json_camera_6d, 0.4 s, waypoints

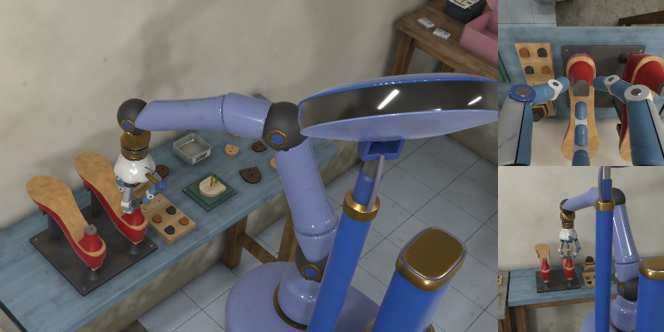R -266 80 1621, -11 73 67, -96 10 -27, 35, tips 0 -25 147, 22 13 147, -22 13 147. Base. Camera 1373, 12 -73 -68
{"arm": {"position": [-0.266, 0.080, 1.621], "rotation": [0.268, 0.675, -0.687, -0.957, 0.104, -0.272], "gripper": 0.035, "thumb": [0.000, -0.025, 0.147], "index": [0.022, 0.013, 0.147], "middle": [-0.022, 0.013, 0.147]}, "base": [0.000, 0.000, 0.000]}

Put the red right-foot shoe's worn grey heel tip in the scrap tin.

{"arm": {"position": [-0.267, 0.088, 1.629], "rotation": [0.269, 0.675, -0.687, -0.957, 0.103, -0.272], "gripper": 0.020, "thumb": [0.000, -0.018, 0.147], "index": [0.015, 0.009, 0.147], "middle": [-0.015, 0.009, 0.147]}, "base": [0.000, 0.000, 0.000]}
